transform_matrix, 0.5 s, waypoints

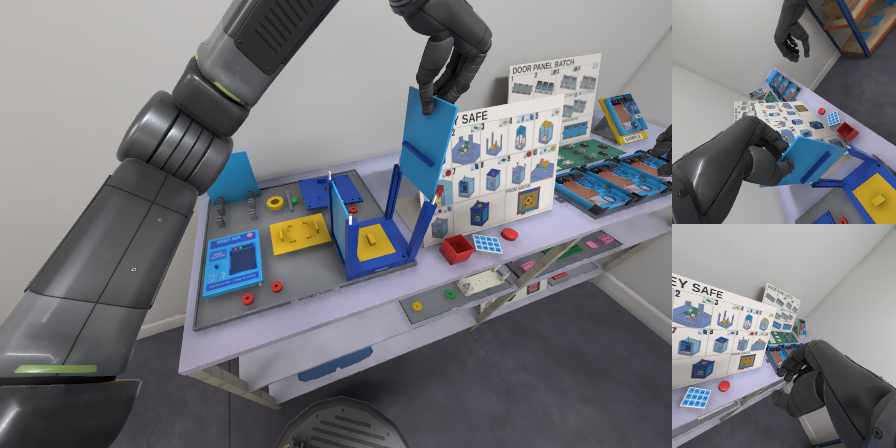R 498 -352 303, 25 -9 -96, 91 -33 26, 20, tips 15 29 124, 21 64 125, 4 64 125, -13 65 121, -28 67 109. L 535 -53 342, 26 4 -97, -35 93 -6, 0, tips 16 -39 124, 22 -53 125, 4 -51 126, -12 -50 121, -27 -51 109. Base. Head 12 38. Camera 155 15 471, 67 16 -73, 20 -98 -3
right matrix: 0.343 0.907 0.246 0.498 0.939 -0.331 -0.091 -0.352 -0.001 0.262 -0.965 0.303; gripper: 0.020; thumb: 0.015 0.029 0.124; index: 0.021 0.064 0.125; middle: 0.004 0.064 0.125; ring: -0.013 0.065 0.121; little: -0.028 0.067 0.109
left matrix: -0.899 -0.354 0.258 0.535 -0.357 0.933 0.036 -0.053 -0.254 -0.060 -0.965 0.342; gripper: 0.000; thumb: 0.016 -0.039 0.124; index: 0.022 -0.053 0.125; middle: 0.004 -0.051 0.126; ring: -0.012 -0.050 0.121; little: -0.027 -0.051 0.109
base: 0.000 0.000 0.000
head: 0.202 0.663

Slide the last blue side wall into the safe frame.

right matrix: 0.343 0.907 0.246 0.498 0.939 -0.330 -0.092 -0.352 -0.002 0.263 -0.965 0.303; middle: 0.004 0.063 0.125; little: -0.028 0.066 0.110
left matrix: -0.899 -0.354 0.257 0.535 -0.357 0.933 0.037 -0.053 -0.253 -0.058 -0.966 0.350; thumb: 0.015 -0.054 0.119; index: 0.020 -0.043 0.121; middle: 0.004 -0.046 0.123; ring: -0.012 -0.049 0.120
